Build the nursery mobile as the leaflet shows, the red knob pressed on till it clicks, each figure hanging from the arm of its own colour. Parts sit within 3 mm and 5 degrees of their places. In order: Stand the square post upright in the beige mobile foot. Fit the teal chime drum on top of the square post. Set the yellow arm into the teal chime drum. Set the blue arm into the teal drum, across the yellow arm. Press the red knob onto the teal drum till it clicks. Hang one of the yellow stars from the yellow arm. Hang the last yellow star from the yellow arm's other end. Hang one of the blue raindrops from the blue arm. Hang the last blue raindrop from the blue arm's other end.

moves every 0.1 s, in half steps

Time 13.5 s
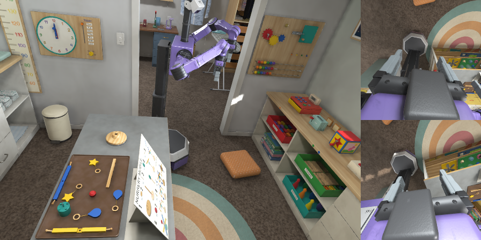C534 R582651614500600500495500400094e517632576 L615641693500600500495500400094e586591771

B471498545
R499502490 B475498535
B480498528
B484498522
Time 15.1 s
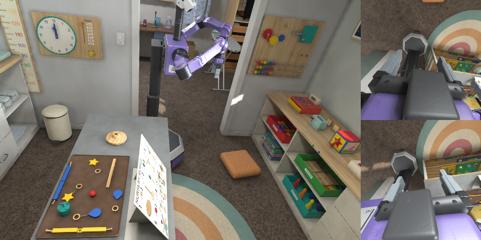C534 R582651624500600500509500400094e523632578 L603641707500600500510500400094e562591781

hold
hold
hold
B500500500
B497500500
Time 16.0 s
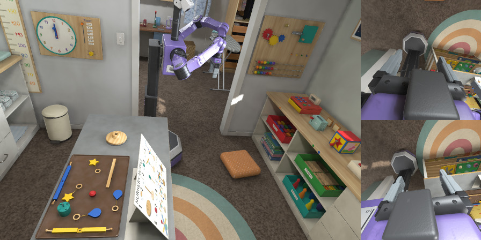C534 R577651625500600500511500401094e519632578 L596642709500600500512500401094e555591781

B460501493
B454501493
B447501494
B442501497
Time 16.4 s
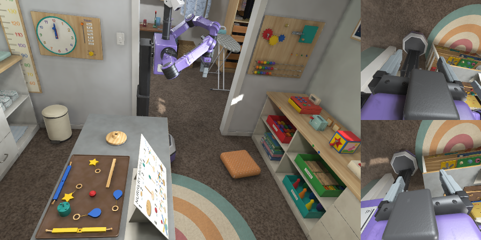C534 R558651623500600500511500401094e502632576 L577642706500600500512500401094e538591779

B436502497
B432502498
B428502500
B425501503
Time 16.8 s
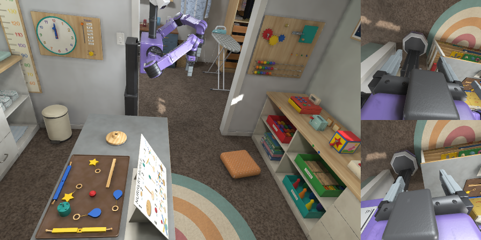C534 R530651620500600500511500401094e475632573 L550641703500600500511500401094e512591776

B422501504
B421501503
B421501503
B421501505
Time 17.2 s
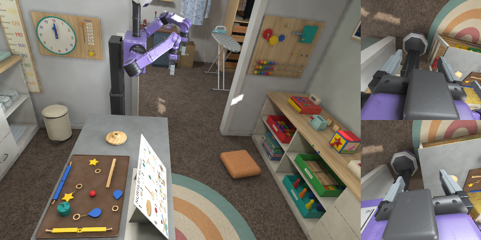C534 R499651616500600500511500401094e445632569 L518641700500600500512500401094e481591773

B422501506
B424500507
B428500507
B431500506
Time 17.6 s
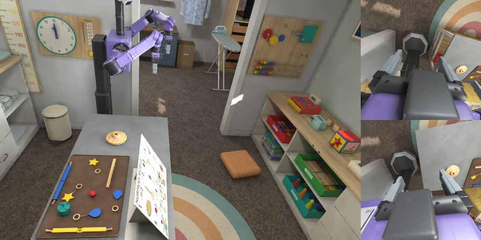C534 R471651614500600500513500401094e417632566 L488641697500600500513500401094e449591770

B436501503
B440500503
B446500504
B452500504
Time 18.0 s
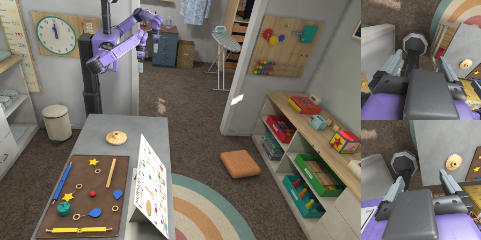C534 R448651611500600500514500401094e394632563 L465641695500600500514500401094e425591767

B459500502
B466500502
B473500501
B481501501
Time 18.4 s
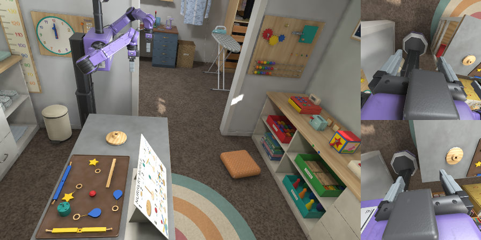C534 R436651610500600500514500401094e380632561 L452641694500600500514500401094e410591766

B489501500
B496501501
B497501505
B494500511
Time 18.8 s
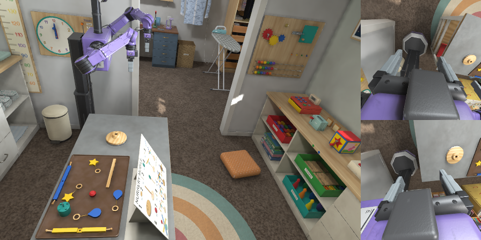C534 R435651611500600500515500401094e378632561 L451642694500600500515500401094e407591765

B488500519
B484500527
B480500534
R497498503 L494498502 B476500542
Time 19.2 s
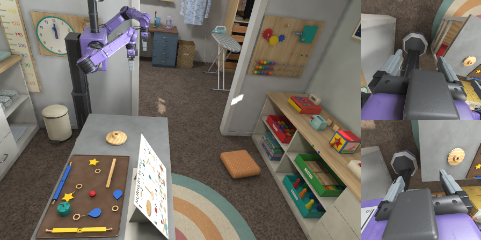C534 R434651616500600500522500402094e380632562 L443641701500600500522500403094e397591768

B472499549
B468499557
L499498503 B465498564
B461498568
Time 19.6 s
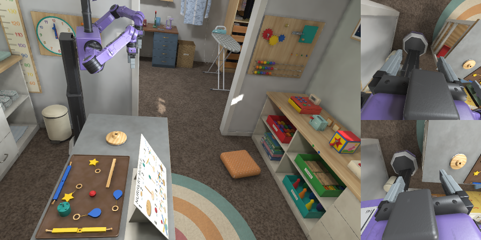C534 R432651628500600500536500407094e386632566 L429642713500600500537500407094e374591772

L496498501 B458497574
B455497577
R500500500 B453496583
B451496585
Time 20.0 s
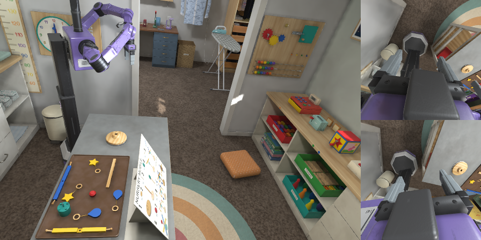C534 R426651643500600500555500416094e394632572 L405641726500600500555500417094e340591772

B449495589
B447495589
L497498499 B446495592
B445495592
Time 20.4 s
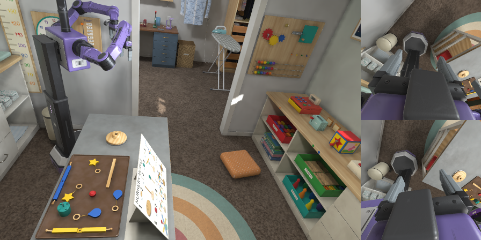C534 R415651659500600500574500432094e401632583 L374641734500600500574500433094e300591763

B444494593
B444494593
B444494592
B445494590
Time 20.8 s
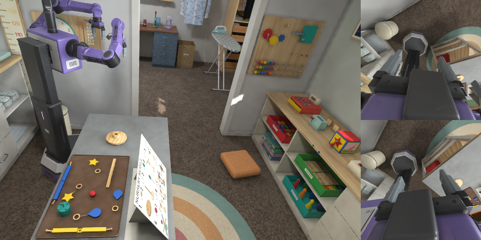C534 R399651673500600500589500454094e406632596 L340641734500600500589500454094e261591743

B445495588
B447495586
B448495584
B450495584
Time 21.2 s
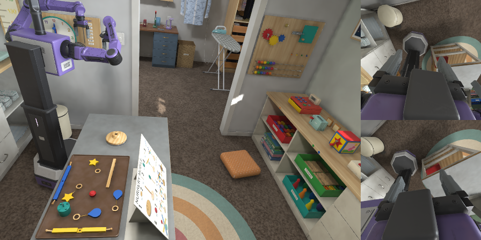C534 R382651680500600500597500477094e407632608 L310641726500600500597500477094e230591715

B452495578
B454496574
R502500499 B457496569
B459496565
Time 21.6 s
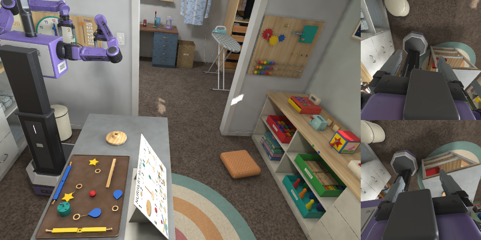C534 R366651684500600500600500498094e406632618 L286641713500600500600500498094e210591685

B463497561
B466497553
L503502501 B470498546
R503500501 B473498540
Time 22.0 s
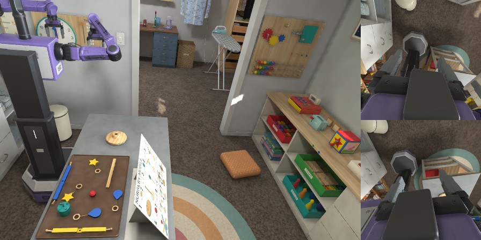C534 R353651684500600500599500514094e403632627 L270641701500600500599500514094e199591660

B478498532
L503500501 B482498527
B486499521
R501502502 B490499515
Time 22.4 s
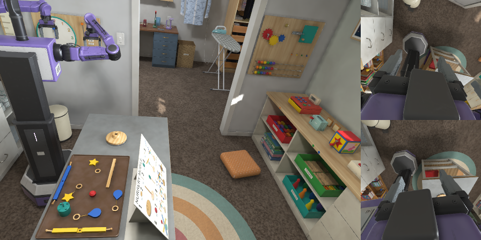C534 R348651683500600500598500521094e401632630 L263641693500600500598500522094e195591646

L501500502 B494499509
L503500501 B496499503
B489499499
B475499494
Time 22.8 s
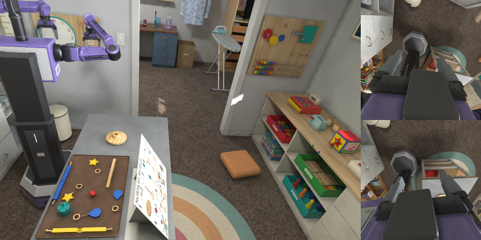C534 R347652682500600500597500523094e401632629 L263642691500600500597500523094e195591642

B459499487
R502494485 B446501476
B438502471
R507496487 B435502470
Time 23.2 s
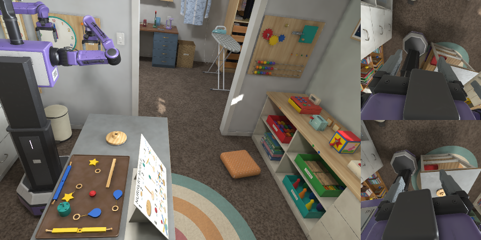C534 R355650658500600500598500519094e407632606 L271641670500600500598500519094e201591625

B437502475
B444502477
L502496479 B453502477
B467502484
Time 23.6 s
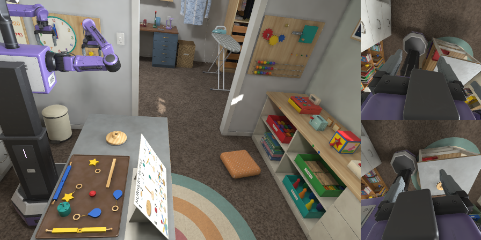C534 R364650632500600501599500514094e413632574 L280640648500600501599500515094e207590605

R502504499 B483502490
L497510516 B496502492
L501512523 B502502491
B502502484
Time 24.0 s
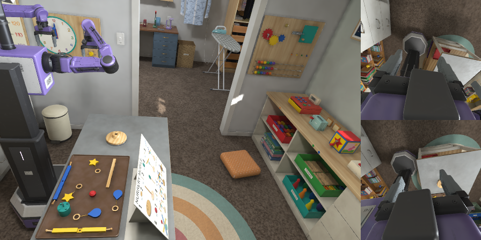C534 R365650629501600500599499511094e414632565 L282641648501600500599499512094e211590604

B501502474
B500502463
R499498477 L498494480 B499502454
B499502447
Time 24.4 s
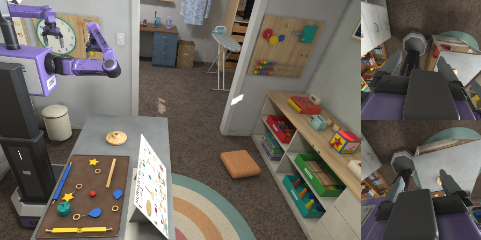C534 R376651618500600500600500501094e416632553 L295641646500600500600500501094e215590610

B500501440
B500501433
R513508500 B500501426
B500501421
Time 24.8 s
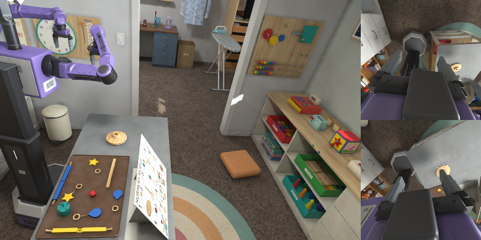C534 R389651600500600499598500482094e416632528 L315641643500600500598500482094e229590621

L503500489 B500501417
B500501414
R497498497 B500501412
B500501410
